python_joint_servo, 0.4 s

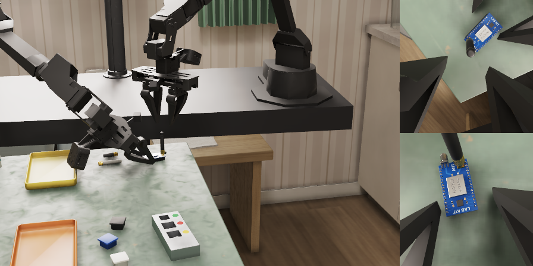R joints 48 54 61 46 53 92, 384 65 812, -21 62 -75, 93 35 3, 45. L joints 50 26 85 -1 67 -170, 365 112 892, 3 -1 -100, -65 -76 -1, 34. Camera 1590 52 1331, -93 10 -36, 11 99 -1
right.servo_j([0.839, 0.934, 1.068, 0.808, 0.919, 1.601])
right.gripper.move(0.045)
left.servo_j([0.871, 0.456, 1.482, -0.013, 1.178, -2.971])
left.gripper.move(0.034)

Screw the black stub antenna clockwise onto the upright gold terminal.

right.servo_j([0.837, 0.894, 1.119, 0.799, 0.921, 1.598])
left.servo_j([0.871, 0.251, 1.667, -0.012, 1.176, -2.971])
left.gripper.move(0.050)
